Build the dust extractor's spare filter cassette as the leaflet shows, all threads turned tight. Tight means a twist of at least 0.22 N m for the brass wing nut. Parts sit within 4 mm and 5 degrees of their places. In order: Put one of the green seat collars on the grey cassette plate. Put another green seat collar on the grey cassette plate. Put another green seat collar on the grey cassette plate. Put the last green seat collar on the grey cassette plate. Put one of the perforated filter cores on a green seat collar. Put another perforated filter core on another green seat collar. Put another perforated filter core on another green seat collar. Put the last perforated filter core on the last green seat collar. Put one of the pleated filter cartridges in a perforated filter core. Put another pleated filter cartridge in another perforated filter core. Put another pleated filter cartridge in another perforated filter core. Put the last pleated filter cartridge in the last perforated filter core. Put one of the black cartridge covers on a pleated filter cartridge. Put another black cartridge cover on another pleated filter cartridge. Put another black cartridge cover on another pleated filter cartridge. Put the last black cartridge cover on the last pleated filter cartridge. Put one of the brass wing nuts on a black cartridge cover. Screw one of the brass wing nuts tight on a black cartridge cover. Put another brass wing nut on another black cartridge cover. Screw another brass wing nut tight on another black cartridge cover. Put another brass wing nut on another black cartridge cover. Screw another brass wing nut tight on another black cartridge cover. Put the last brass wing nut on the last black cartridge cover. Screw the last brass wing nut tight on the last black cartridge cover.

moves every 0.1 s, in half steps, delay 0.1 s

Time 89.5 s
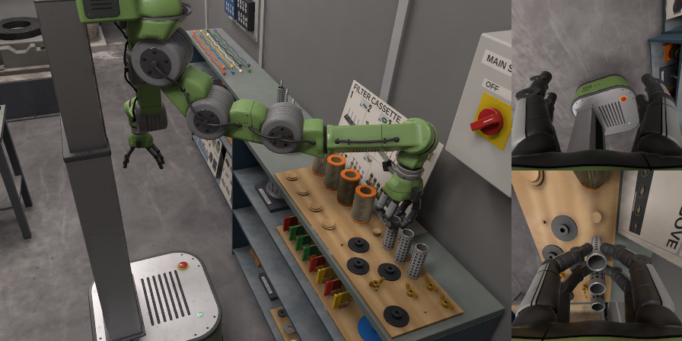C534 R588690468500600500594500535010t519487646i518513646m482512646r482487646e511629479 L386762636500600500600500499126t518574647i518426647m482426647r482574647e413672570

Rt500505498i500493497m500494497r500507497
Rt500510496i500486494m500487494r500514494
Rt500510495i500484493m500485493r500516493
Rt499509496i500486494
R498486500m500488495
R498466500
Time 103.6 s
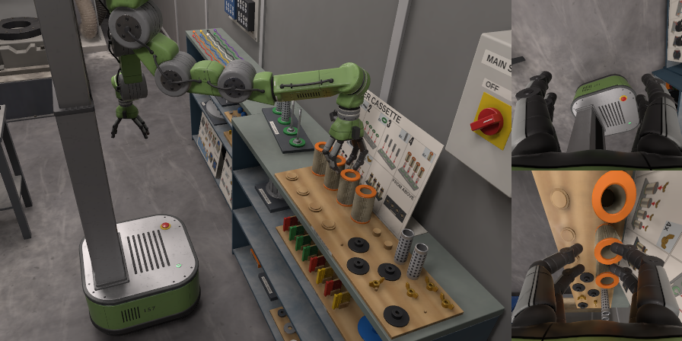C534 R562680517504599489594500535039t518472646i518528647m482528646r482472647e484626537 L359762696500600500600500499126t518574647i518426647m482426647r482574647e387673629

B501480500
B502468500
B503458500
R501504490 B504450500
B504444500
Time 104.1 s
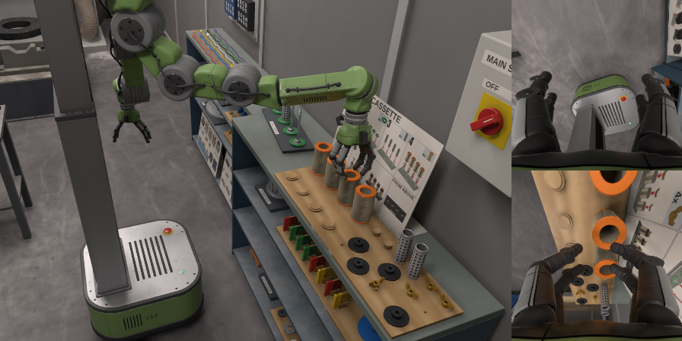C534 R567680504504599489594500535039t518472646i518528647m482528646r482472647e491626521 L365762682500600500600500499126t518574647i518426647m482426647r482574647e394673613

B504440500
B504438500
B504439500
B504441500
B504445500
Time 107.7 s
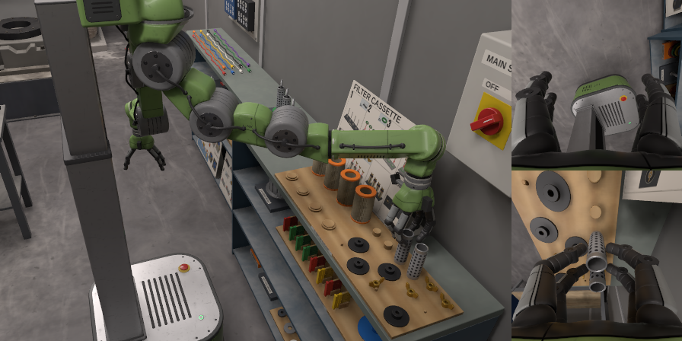C534 R593691455504599489594500535025t518479646i518520646m482521647r482480647e514629475 L388762633500600500600500499126t518574647i518426647m482426647r482574647e415673566

Rt500505499i500492498m500491497r500508498
Rt500503500i500497500m500496500r500504500
Ri500496501
Rt500503501i500497501m500498501r500502501
Rt500501500i500499500m500499500r500501500
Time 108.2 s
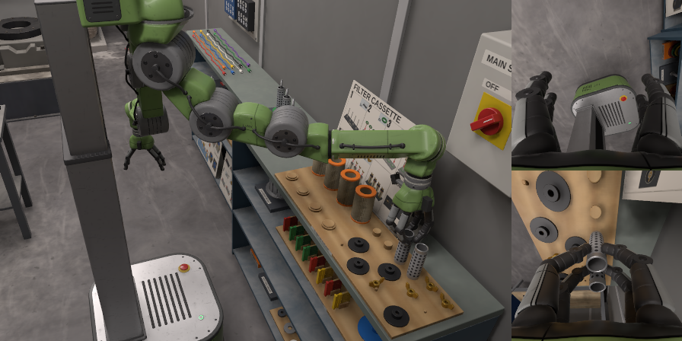C534 R593691455504599489594500535011t518486647i518514647m482513647r482487647e514629475 L388762633500600500600500499126t518574647i518426647m482426647r482574647e415673566

Rt500503498i500494497m500494497r500506497
Rt500506497i500490495m500489495r500511495
R498494500t500506497
R498478500m500493497
R498458500
R494432504
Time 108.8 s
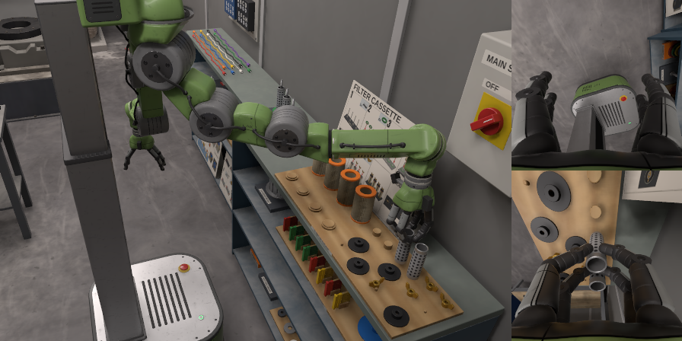C534 R593688455504599489594500535007t519488645i518511645m482510645r482490645e514628475 L388762633500600500600500499126t518574647i518426647m482426647r482574647e415673566

R487416515
R470416536t500505498i500492497m500493497r500509496
R454428559t500506498i500490496m500491497r500511496
R443444578t500507497i500489495m500490496r500512495
R439454586t500508497i500488495m500489495r500513494e454492539 Le500502500
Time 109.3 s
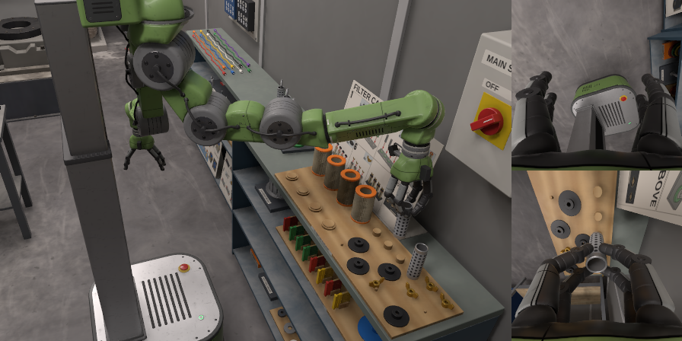C534 R586670463505599489594499535006t519489645i518511645m482509645r482491645e507626480 L388762633500600500600500499126t518574647i518426647m482426647r482574647e415673566

R440464590502500504500
R442470592t499507497
R444474594i500487495
R446476598r500511495e460482539 Le500500498
R448480599e462476538 Le500500498
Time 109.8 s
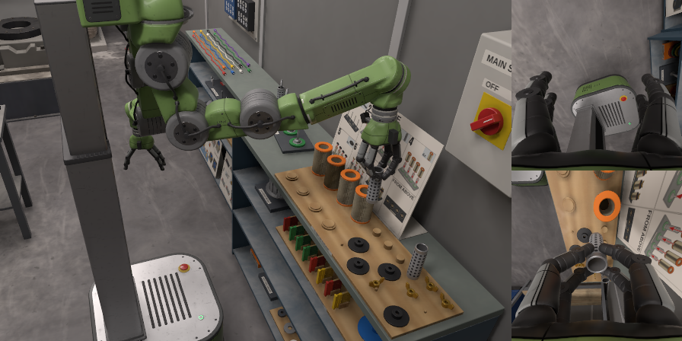C534 R572661487505599490594499535005t519489645i518511645m482509645r482491645e495624490 L388762633500600500600500499126t518574647i518426647m482426647r482574647e415673566

R450482601502500504500e470480538
R454484603e478488537
R458484603e480486537 Le500500502
R463486605
R467486604502500502500
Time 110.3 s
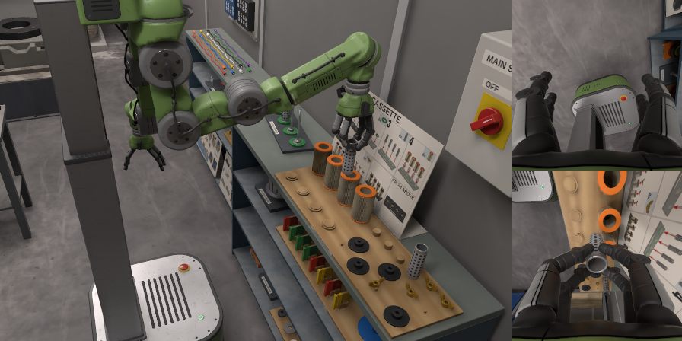C534 R560657513504599490594500535005t519489645i518511645m482509645r482491645e488620500 L388762633500600500600500499126t518574647i518426647m482426647r482574647e415673566

R469486606t499505498i500490496m500492497r500509497
R471488606t499504498i500492496m500494497r500507497
R477486606m500494498
R481486607504498500500t500504498i500493497m500494498e509478550 Le500502500
R485488607t500505498i500491496m500493497r500509496
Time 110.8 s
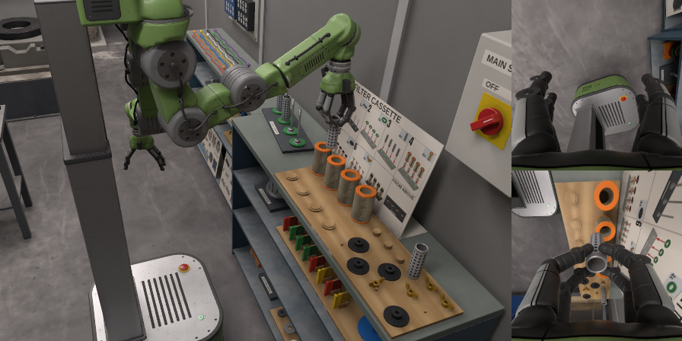C534 R554654538503599490594500535006t518489645i518511645m482509645r482491645e488618510 L388762633500600500600500499126t518574647i518426647m482426647r482574647e415673566

R489488605t500507498i500489496m500490496r500510496
R494488593502500500500t499508497i500488495m500489495r500512495
R499490576
R499492552
R500494530
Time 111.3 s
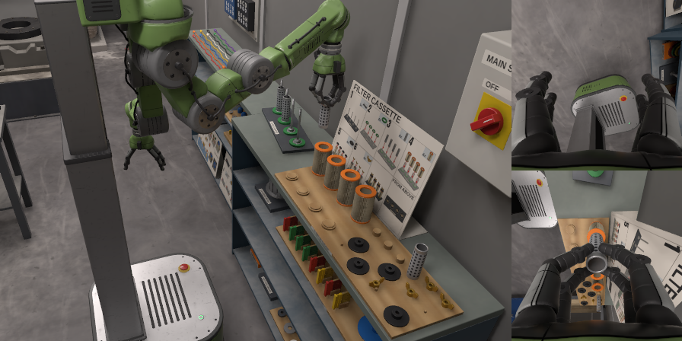C534 R552651565503600491594501535005t519489645i518511645m482509645r482492645e493612525 L388762633500600500600500499126t518574647i518426647m482426647r482574647e415673566

R501498512
R500498500t500504498i501492497m501495498r501506498
hold
R500498496502500500500
hold
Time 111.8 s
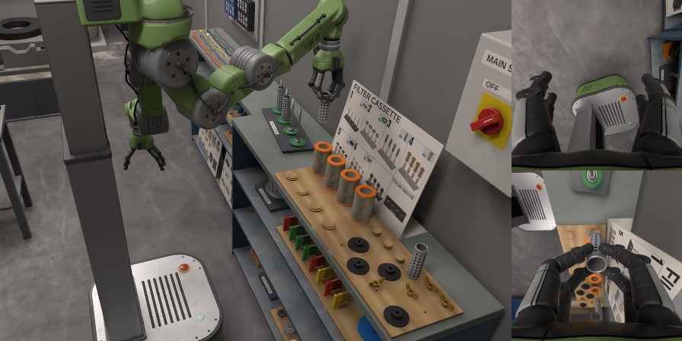C534 R552651568503600492594500535006t519489645i518511645m482509645r482491646e494612526 L388762633500600500600500499126t518574647i518426647m482426647r482574647e415673566

hold
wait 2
R498498496
R500498494
hold
hold
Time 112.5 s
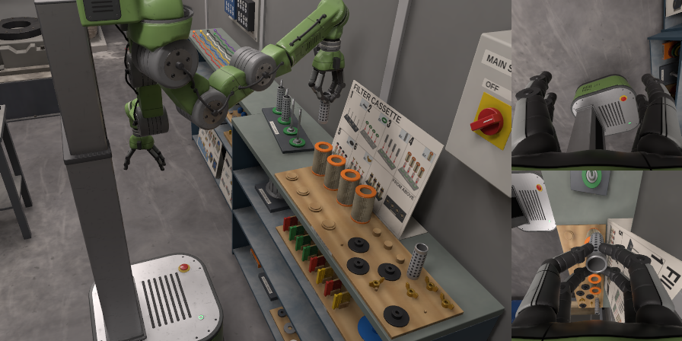C534 R552651568503600493594500535006t519489645i518511645m482509645r482491646e494613526 L388762633500600500600500499126t518574647i518426647m482426647r482574647e415673566

hold
B500503500
B500511500
B500522500
Rt499504498i501492497m501495498r501507497 B501534499
B501544499
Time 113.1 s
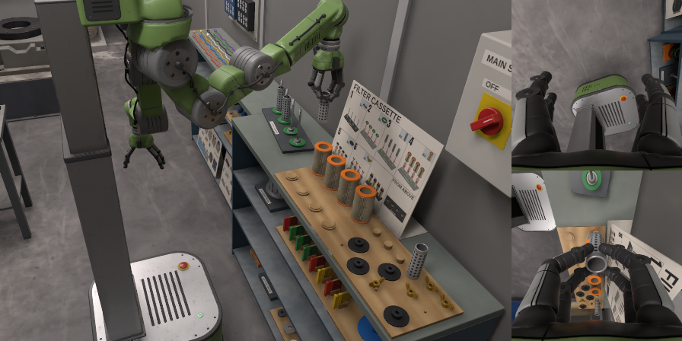C534 R552651570503600493594500535006t519489645i518511645m482509645r482491646e492613530 L387762636500600500600500499126t518574647i518426647m482426647r482574647e414673570

B501552500
B501557500
B501559500
B501559499
B501555499
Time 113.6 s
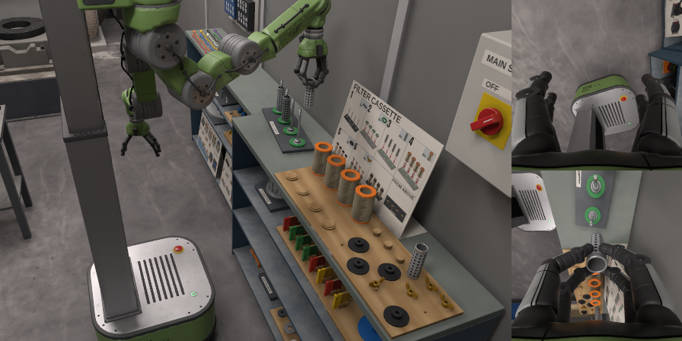C534 R541651600503600493594500535006t519489645i518511645m482510645r482491645e481613561 L376762665500600500600500499126t518574647i518426647m482426647r482574647e403673601

B501549500
B501541500
B501531500
B501520500
hold
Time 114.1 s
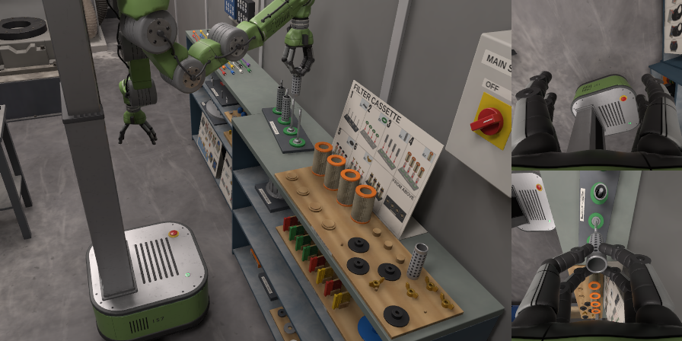C534 R534651621503600492594500535006t519489645i518511645m482510645r482491645e475613579 L369763686500600499600500498126t518574647i518426647m482426647r482574647e397673619

hold
hold
hold
hold
hold
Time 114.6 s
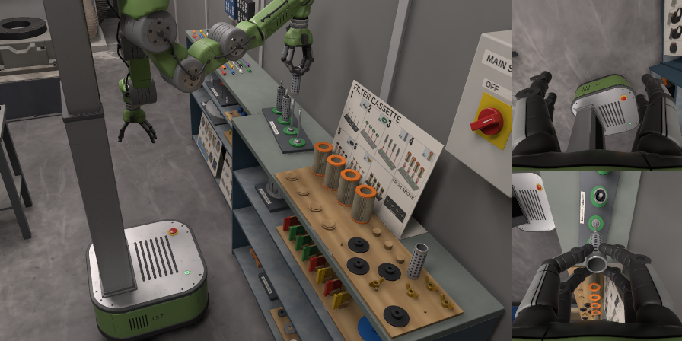C534 R534651620503600493594500535006t519489645i518511645m482510645r482491645e475613579 L369762686500600500600500498126t518574647i518426647m482426647r482574647e397673620

hold
hold
hold
hold
hold
